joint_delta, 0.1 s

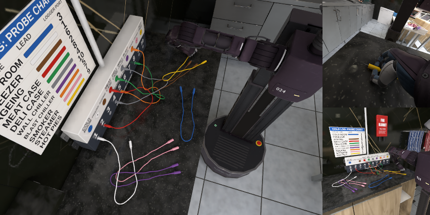R joints 127 80 103 73 15 64 -15, -133 -520 -3, -42 -1 -91, -2 100 0, 0, tips 15 29 89, 18 48 91, 5 36 55, -8 33 50, -17 33 45. Torso joints 737. Base. Camera 758 -249 903, -43 -25 -87, -45 89 -3

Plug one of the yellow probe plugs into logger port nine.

R500501501498499500501499t501512494i500487492m500500498r500500499l500501498 B500500500
